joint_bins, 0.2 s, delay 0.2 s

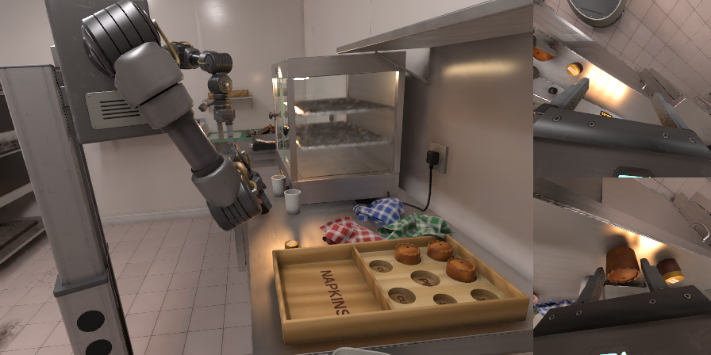R joints 25 5 -72 97 3 -83 55, 437 55 33, 48 13 -87, -26 96 0, 63. L joints 97 51 -106 126 -79 -2 164, 417 325 224, 0 0 -100, 0 100 0, 110. Torso joints 945. Base. Camera 32 -913 456, 39 87 -30, 90 -43 -7

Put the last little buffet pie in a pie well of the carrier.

128 128 128 129 128 127 128 132 128 128 128 128 128 128 128 255 128 128 128 128
